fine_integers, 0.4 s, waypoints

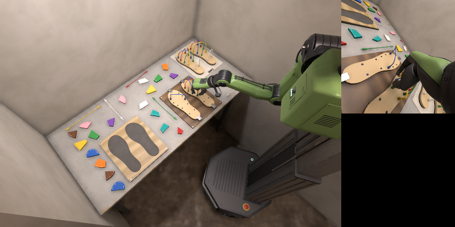R 463 -219 94, 5 -12 -99, 100 -2 6, 10, tips 15 29 124, 15 64 126, 6 44 75, -10 40 66. Base. Camera 408 506 1105, 14 -47 -87, -95 -30 1
46292,-21927,9433,21564,21146,-647,962,1484,2939,12432,1534,6416,12550,636,4386,7465,-985,4011,6637,0,0,0

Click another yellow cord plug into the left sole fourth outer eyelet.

44998,-21815,12951,21977,20920,-613,984,1500,2925,12431,1521,6460,12553,631,4382,7381,-981,4002,6682,-2,0,1
